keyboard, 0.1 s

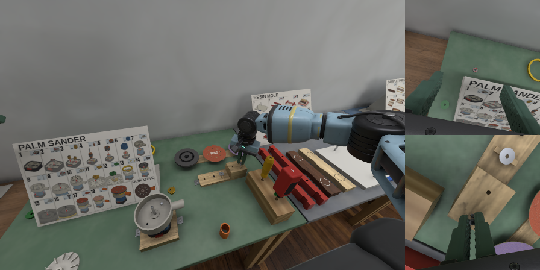R 177 485 454, 1 100 1, -88 1 48, 8. L -603 197 332, -16 83 54, 96 0 28, 78. Base. Head -16 36. Camera 566, 0 59 80, 100 0 0

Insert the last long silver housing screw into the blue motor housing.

R> r6 x8
